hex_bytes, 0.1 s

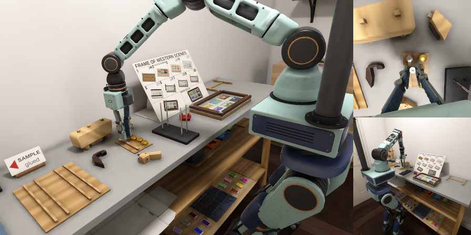R -230 430 826, 0 100 0, 49 0 87, 18. Base. Camera 477, -3 41 91, 100 6 0

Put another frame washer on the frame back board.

7BB9277CA7FC8007B3FFF800800800
